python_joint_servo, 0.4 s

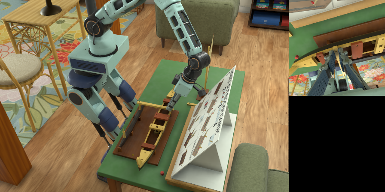R joints 4 49 -20 91 7 64 -26, 437 -171 104, -40 -1 -92, 1 -100 0, 13. Torso joints 336. Base. Camera 720 -1133 1001, -30 71 -64, 94 35 -6
arm.servo_j([0.067, 0.861, -0.355, 1.587, 0.131, 1.124, -0.449])
arm.gripper.move(0.013)
torso.move(0.336)
base.move(0.000, 0.000, 0.000)

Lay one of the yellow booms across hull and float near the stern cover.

arm.servo_j([0.067, 0.860, -0.356, 1.588, 0.131, 1.124, -0.449])
arm.gripper.move(0.024)
